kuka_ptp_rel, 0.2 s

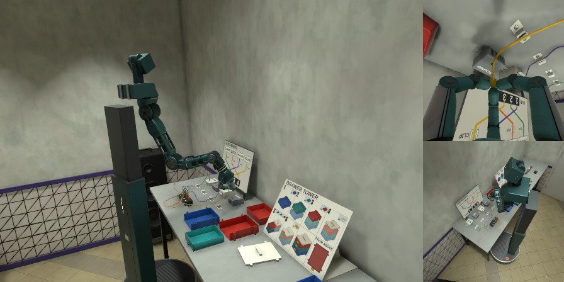R joints 62 18 88 4 -73 -138, 364 -375 122, 44 21 -87, 4 97 25, 8, tips 0 -15 137, 12 7 136, -6 4 132. Torso joints 781. Base. Camera -809 -1590 825, 64 74 -23, 75 -66 -6

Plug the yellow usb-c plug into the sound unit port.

PTP_REL {A1 -0.28, A2 1.89, A3 -7.50, A4 1.19, A5 5.30, A6 -0.98}
GRIP(0.0)
SET_middle({middle_x 0.3, middle_y -0.1, middle_z -1.0})
